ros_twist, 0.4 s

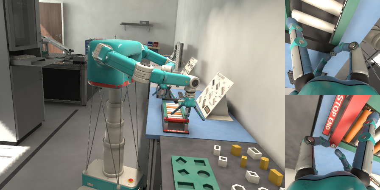R 560 -212 88, 0 0 -100, 6 100 0, 21, tips 0 -17 111, 92 0 112, 0 17 111, -93 0 112. L 333 151 77, 0 -1 -100, -16 -99 0, 14, tips 0 13 111, 92 0 112, 0 -14 111, -93 0 111. Base. Camera 696 -1468 559, -30 91 -27, 94 33 6

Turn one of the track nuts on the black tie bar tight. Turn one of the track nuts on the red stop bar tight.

right_twist: {linear: {x: -0.002, y: -0.001, z: -0.025}, angular: {x: 0.00, y: 0.00, z: -1.09}}
right_gripper: {position: 0.006}
right_thumb: {thumb_x: 0.000, thumb_y: 0.009, thumb_z: -0.007}
right_index: {index_x: -0.001, index_y: 0.000, index_z: 0.003}
right_middle: {middle_x: 0.000, middle_y: -0.018, middle_z: -0.012}
right_ring: {ring_x: 0.005, ring_y: 0.000, ring_z: 0.004}
left_twist: {linear: {x: 0.000, y: 0.002, z: -0.003}, angular: {x: 0.02, y: -0.02, z: -1.04}}
left_gripper: {position: 0.000}
left_thumb: {thumb_x: 0.000, thumb_y: -0.020, thumb_z: -0.014}
left_index: {index_x: -0.019, index_y: 0.000, index_z: 0.017}
left_middle: {middle_x: 0.000, middle_y: 0.030, middle_z: -0.021}
left_ring: {ring_x: 0.019, ring_y: 0.000, ring_z: 0.016}
cmd_vel: {linear: {x: 0.000, y: 0.000}, angular: {z: 0.000}}
